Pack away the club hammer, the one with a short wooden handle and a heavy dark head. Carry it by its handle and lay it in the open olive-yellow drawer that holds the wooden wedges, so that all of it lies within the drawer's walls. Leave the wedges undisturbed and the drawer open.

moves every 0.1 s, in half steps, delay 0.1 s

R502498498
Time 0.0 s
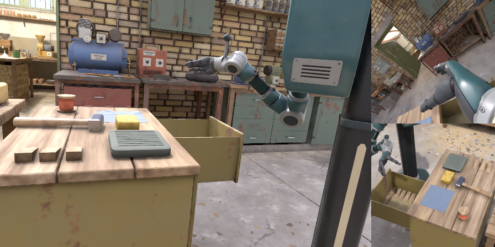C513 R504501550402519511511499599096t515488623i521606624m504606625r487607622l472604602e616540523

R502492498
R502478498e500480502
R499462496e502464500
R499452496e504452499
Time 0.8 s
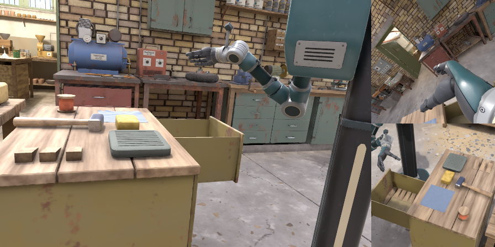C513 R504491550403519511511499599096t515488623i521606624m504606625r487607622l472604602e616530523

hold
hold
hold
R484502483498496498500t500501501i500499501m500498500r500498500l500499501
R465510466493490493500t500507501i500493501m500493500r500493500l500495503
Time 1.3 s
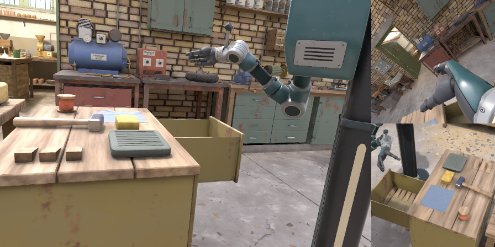C513 R504491550403519511511500599096t515488623i521606624m504606625r487607622l472604602e616530523

R443518448488486490500t500511501i500488501m500488500r500488500l500492504
R431520438485484487500t500508501i500488501m500488500r500488500l501492504e428502508
R424522431485482485500t500506500i500495500m500495500r500495500l501493503e418500506
R421522430488480482500t500505500i500497500m500495500r500496500l500498501e415498502
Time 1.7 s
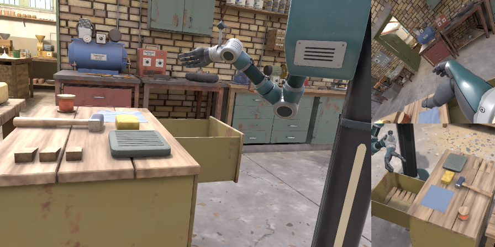C513 R494494541403525501503506600082t515498624i521594626m504595625r488595622l472597606e606532523

R421524428490482480500t500510501i500497500m500498500l500498501e411498495
R422524425494484479500t500502500i500499500r500498500e408494489
R422524425498484478500t500508500i500497500m500498500r500499500e409492483
R422526423500484478500t500498500i500500499m500499500e410490479
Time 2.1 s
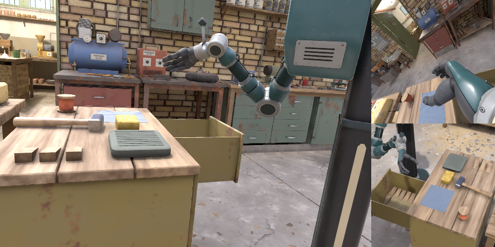C513 R478500527408538488492514599071t515505625i521590626m504591625r488591622l472593608e587531522

R422526423502486477500t500498500i500501500e412486474
R422526423506490478500e415484470
R424526423511490482500e420484465
R424528423513490483500e425484462
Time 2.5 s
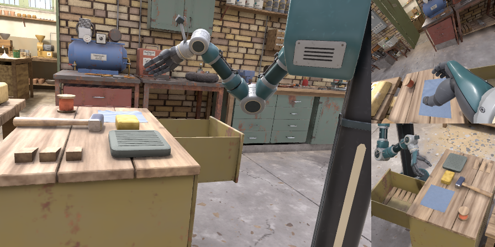C513 R462505511417552480485514598071t515504625i521591625m504590625r488591622l473593608e569529517

R426532421515490485500i500499500e430474475
R426532421516492489500e433464482
R428534422519490492500e440470475
R428536422522488496500e446478462
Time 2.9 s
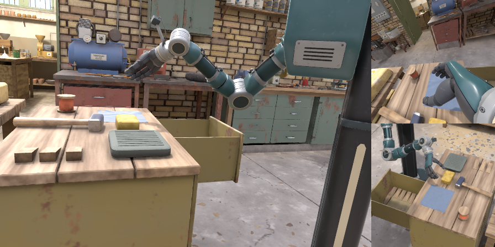C513 R447512496424562481480505598072t515504625i521590626m504590625r488591622l473593608e555524512

R430540422522486500500e452486454
R430544422523486502500e458486453
R432548424522482506500e465488454
R435550425520480508500e469490455
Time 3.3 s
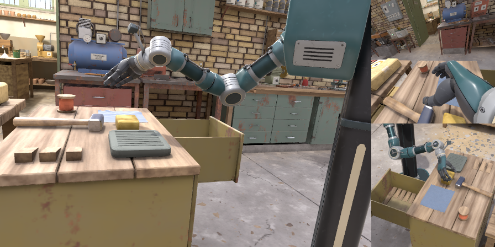C513 R434519483426566484472493596071t515504625i521590626m504590625r488591622l473593608e545520503

R441554428516478509500e472484469
R448554433514478509500e467468486
R461544448508480509500e471466497
R475534466503484507500e478472502
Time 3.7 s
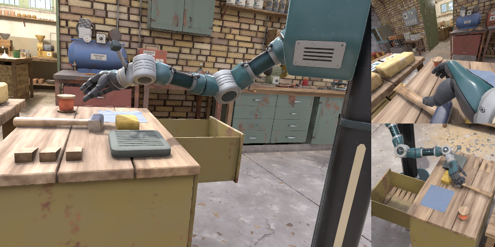C513 R420530467425564482459477588071t515504625i521590626m504590625r488591622l473593608e538516497

R490518482
hold
hold
hold
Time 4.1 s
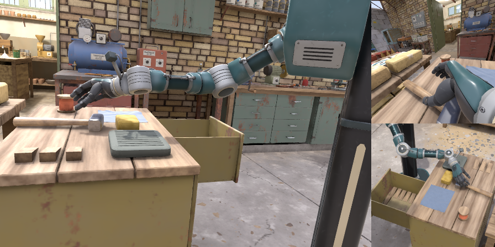C513 R416535462425562478453474584071t515504625i521590626m504590625r488591622l473593608e535513497

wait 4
R502498498
hold
hold
R497506493503500495500
R489514488506502489500e476476480
R482522481509504482500e463462468
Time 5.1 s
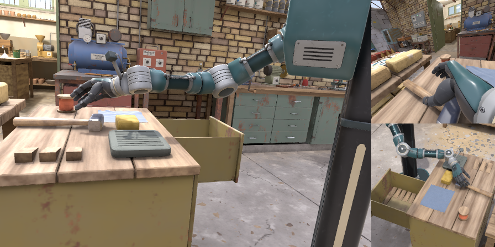C513 R416535462425563478453474584071t515504625i521590626m504590625r488591622l473593608e535513496

R478526480512506479500e457452457
R480532479514506477500e458454443
R480534481512506477500e463454436
R484536483509504482500e471464434
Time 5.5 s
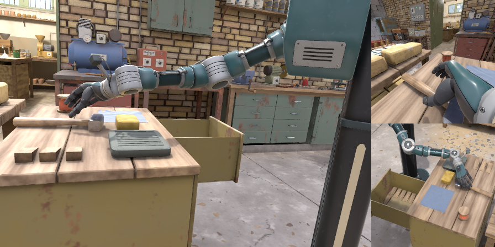C513 R412541459434573486453474584071t515504625i521590626m504590625r488591622l473593608e528505488

R488538488506504489500e482478436
R495536493505502493500
R499528496
R502514498
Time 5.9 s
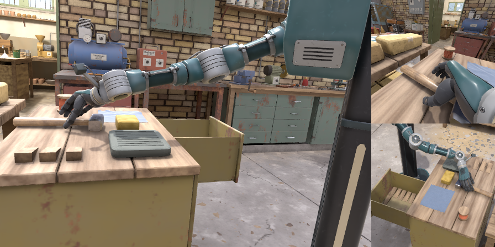C513 R409548457440580491453474584071t515504625i521590626m504590625r488591622l473593608e524500477

hold
R502506500t498498500
hold
Rt497498499
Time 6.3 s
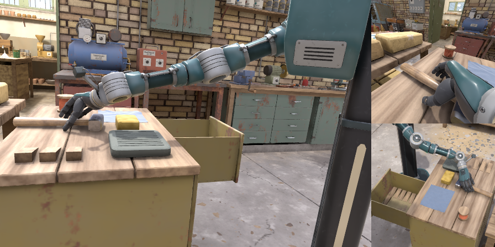C513 R409550457441580491452474584071t517504625i521590626m504590625r488591622l473593608e524500475

R504506497500500502500t498503500i500496500m500495500r500495500l500496501
R505506495499500504500t498504500
R507506493t499505500i500496500m500495500r500495500l500495501
R505506493502502500500t499504500i500496500m500495500r500495500l500494500
R505506493t498504500i500496500m500495500r500495500l500494500
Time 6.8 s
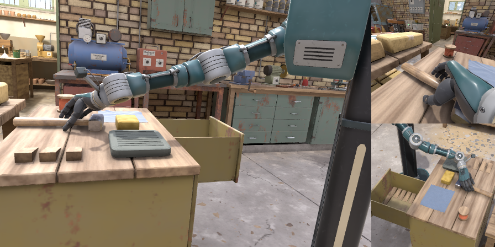C513 R410550456440579490453475584062t517509625i521586626m504585625r488586622l473587609e524501476

R507504493t498504500i500495500m500495500r500495500l500495500
R507504493502500500500t498504500i500495500m500495500r500495500l500495500
R507504493t498504500i500500499m500499500r500495500l500495500
R508504490t498504500i500501500r500495500l500495500
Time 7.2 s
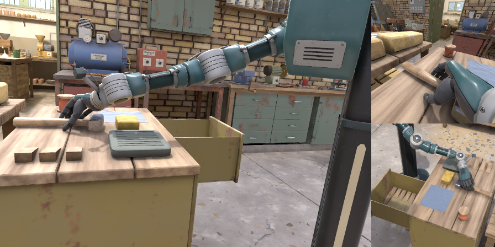C513 R410550455441580491453474584053t517513625i521582626m504580626r488579622l473580609e524501475

R508504490t498504500i500501500m500501500r500495500l500495500
R508504490t498504500r500495500l500495500
R508502490t498503500r500495500l500495500
R508502490t498503500i500499500r500495500l500495500
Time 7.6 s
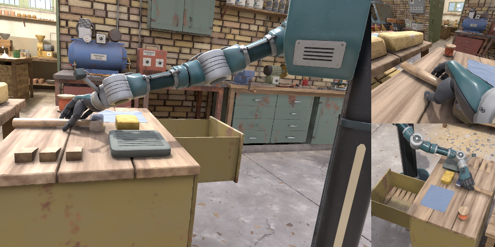C513 R411551453441580492453474584049t517520624i521585625m504582626r488573622l473573609e524501475

R508502490t498503500r500499500l500495500
R508502490t498503500l500495500
Rt499503500l500495500
Rt499503500l501500500
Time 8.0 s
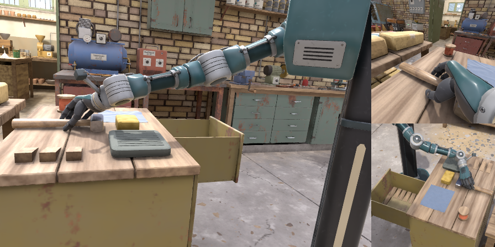C513 R412551452441580492453473584045t516524624i521585625m504582626r488573622l472568609e524501475

Rt499503500l500501500
R503502495t499503500
Rt499503500
Rt500503500r500499500
Rt500503500
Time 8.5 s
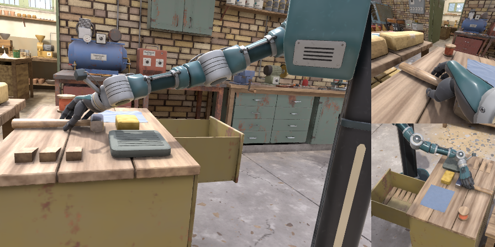C513 R412551452441580492453473584041t515528624i521585625m504582626r488573622l472568609e524502474

R504500497494500501500t500503500
R504496497488500502500t500503500i500499500
R504490499482498503500t500503500l501500500
R504486499476498505500e501500538
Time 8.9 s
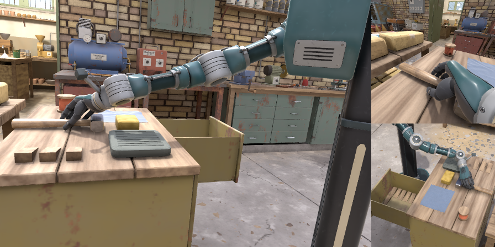C513 R412551452440579490453476585037t515531624i521585625m504582626r488574622l472569609e525502476

R502482502474498505500t500503500e500492543
R502480502476498505500t500503500e499490539
R503482504476498505500t500503500e503498534
R504484501476498505500t500503500e504500532
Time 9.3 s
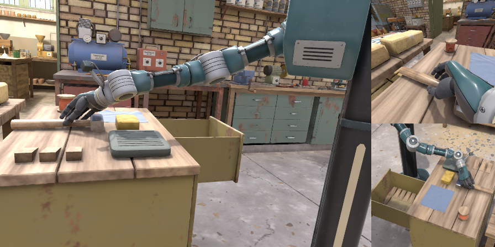C513 R412548452438575476452488587033t515535624i521584625m504581626r488574622l472569609e525501484

R504486501476498505500t499503500e502496530
R502488502480498504500t499503500e501492526
R502490500484500503500t500503500e501494516
Rt500503500
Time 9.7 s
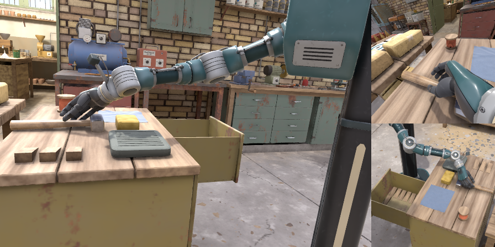C513 R412546452437568464451500587030t515538624i521584625m504581626r488574622l472569609e526501490

Rt500503500
Rr500502499l500504500
R502500500t501512495i499491500m500494499l500508500
Rt503524488i499484498m500490498
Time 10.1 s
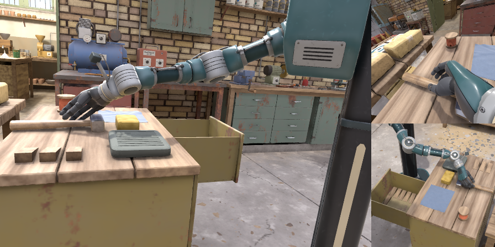C513 R412545452436567462451503587026t515542625i521584625m504581626r488574622l472570609e526501491

Rt505532482i499479497m500488498r500496499l500503500
R502500502t503522487i500485497m500491498l500499500
R503500504t498480510i501501502m500500502r500496501l500496500
Rt498479511i500498501m500499502r500502501
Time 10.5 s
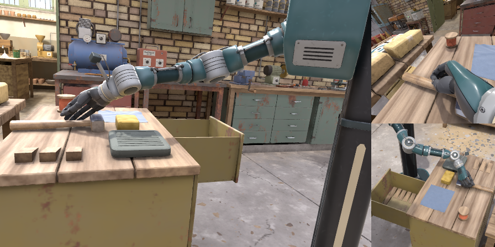C513 R412545452436567462451503587000t517565614i521570624m504569623r488573621l472576610e526501491

Ri500497501m500498502l500496500
Ri500495500m500495500l500495500
Ri500495500m500498500
Ri500494500m500500499l500495500
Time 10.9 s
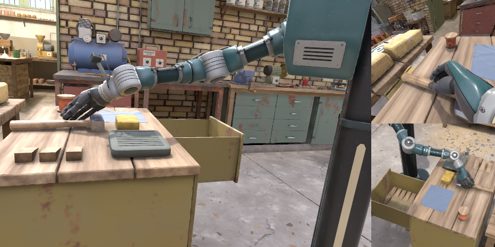C513 R412545453436567462451503587008t515544625i521567626m504568626r488574622l472571610e526501492

Ri500495500l500495500
Ri500495500l500494500
Ri500494500l500499500
Ri500494500
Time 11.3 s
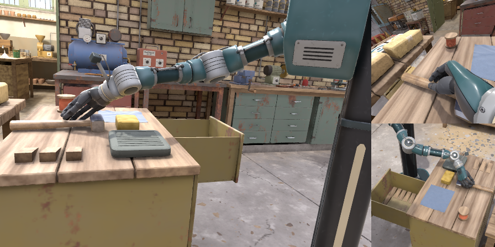C513 R412545453436567462451503587006t515544625i521560626m504568625r488574622l473566610e526501492

Rt504499500i500495500m500496501r500496500l500496499
Rt511498500m500487495r498493502l501487497
Rt511499500m500486494r499486496
Rt511499499m501486493r500486496
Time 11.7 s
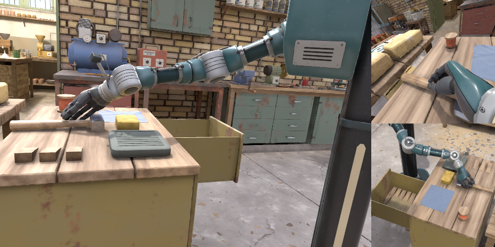C513 R412545453436567462451503587003t519542625i521555626m504564625r487571622l473564609e526501492

Rt510500499m501488492r502486495
R504500497t509500499m501488491r502487494
Rt508500499m500489491r502487493
Rt506500500m500490491r501488493
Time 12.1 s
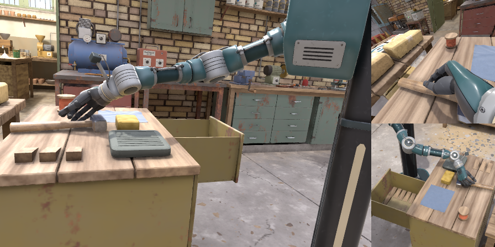C513 R412545453436567462451503587000t533541624i521554626m505546614r488555618l474556607e526500492

Rm500490490r501488492
Rm500491490r501489492
Rm500492489r503489492l499499500
Rt500500499m500493489r501495496l501497499
